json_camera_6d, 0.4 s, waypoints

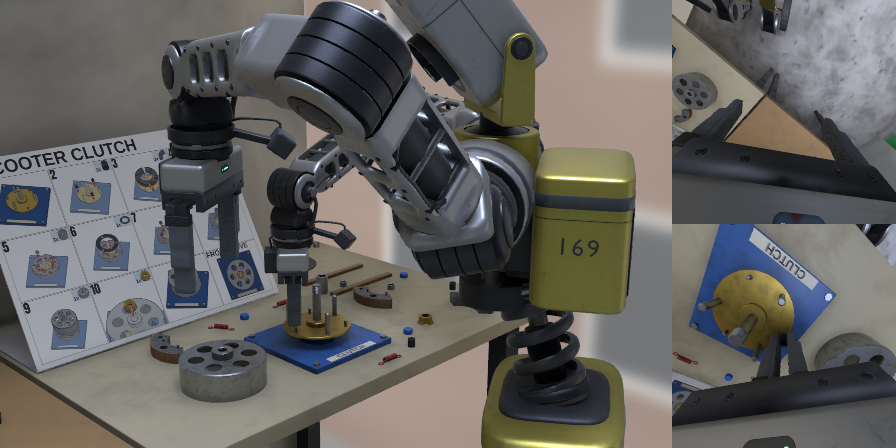R -66 146 1495, 1 96 28, 3 28 -96, 11. L -138 43 1016, 1 96 28, -27 27 -92, 110. Base. Camera 618, -1 -96 -28
{"right": {"position": [-0.066, 0.146, 1.495], "rotation": [1.000, -0.017, 0.024, 0.028, 0.277, -0.960], "gripper": 0.011}, "left": {"position": [-0.138, 0.043, 1.016], "rotation": [0.963, 0.064, -0.261, -0.268, 0.272, -0.924], "gripper": 0.110}, "base": [0.000, 0.000, 0.000]}

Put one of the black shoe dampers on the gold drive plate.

{"right": {"position": [-0.066, 0.155, 1.498], "rotation": [1.000, -0.017, 0.024, 0.028, 0.277, -0.960], "gripper": 0.000}, "left": {"position": [-0.138, 0.043, 1.016], "rotation": [0.963, 0.064, -0.261, -0.268, 0.272, -0.924], "gripper": 0.110}, "base": [0.000, 0.000, 0.000]}
